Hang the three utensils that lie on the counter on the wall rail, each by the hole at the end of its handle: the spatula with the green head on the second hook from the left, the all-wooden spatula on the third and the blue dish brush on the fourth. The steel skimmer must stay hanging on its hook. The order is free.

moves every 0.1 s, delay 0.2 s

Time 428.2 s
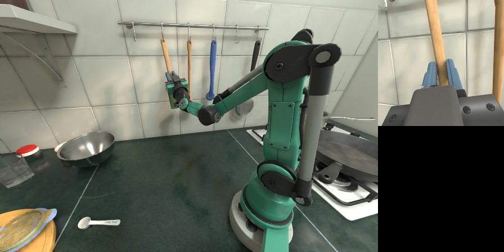C529 R479516390465456583594489533015

R493501503502502506500
hold
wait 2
R500500500500500500531
hold
hold
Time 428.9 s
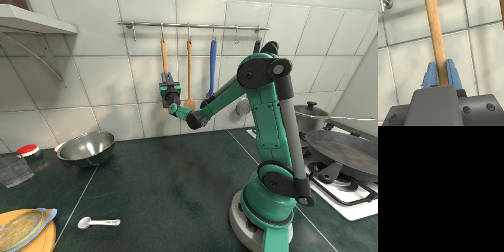C529 R475516392474449582596499529015

hold
hold
hold
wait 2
R503502492
R507505478
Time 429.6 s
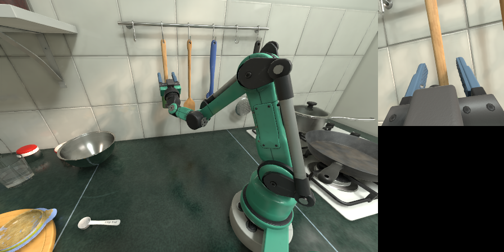C529 R475516392474449582596499529046

R511507465
R514508457
R514508459
R511507467
R507505478
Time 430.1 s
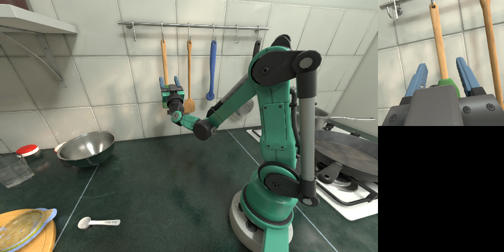C529 R480519378474449582596499529046

R503502491
hold
hold
hold
hold
